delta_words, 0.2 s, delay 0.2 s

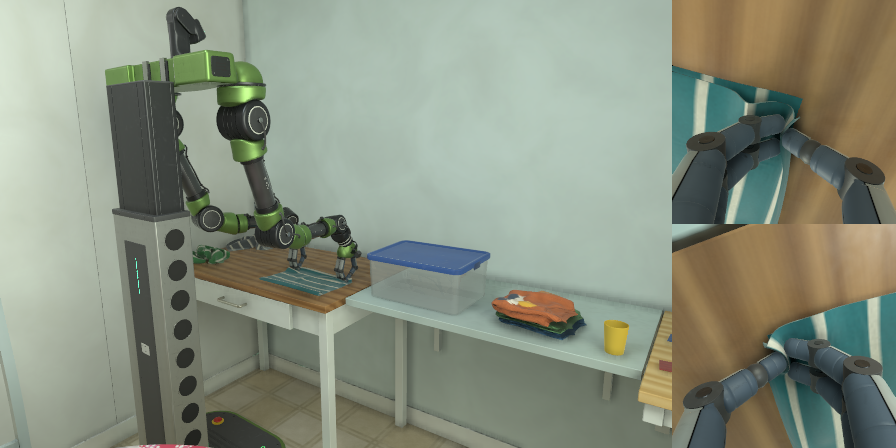R 27 604 1881, -5 100 -4, -77 -7 -63, 0, tips 0 -7 141, 12 9 144, -12 9 144. L -182 605 2062, -3 100 -6, 54 7 84, 0, tips 0 6 141, 12 -8 144, -12 -9 144. Base. Camera 1400, 0 20 98, 100 2 0

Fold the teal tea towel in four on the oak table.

R left 3 up 7 near 3 tipaway 1 cw 2 tipright 2t500516492i500486494m500485494 L left 4 up 7 near 4 tipaway 2 ccw 2 tipright 1t500485493i500513494m500514494 B500500500
